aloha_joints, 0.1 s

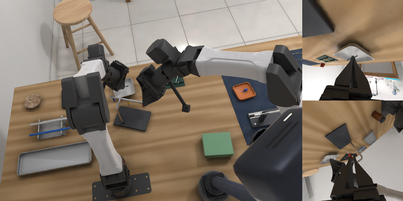R joints 55 27 81 29 64 10, 293 166 128, 1 76 -65, -82 38 43, 8. L joints -1 16 112 29 62 -46, 451 253 25, 36 -47 -81, 78 63 -2, 0. Camera -189 146 911, 53 0 -85, -15 -98 -10
[-0.016, 0.276, 1.946, 0.509, 1.079, -0.797, 0.01, 0.952, 0.470, 1.413, 0.498, 1.126, 0.178, 0.10]

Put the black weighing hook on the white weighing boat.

[-0.016, 0.285, 1.953, 0.487, 1.081, -0.797, 0.00, 0.952, 0.470, 1.413, 0.498, 1.126, 0.178, 0.05]
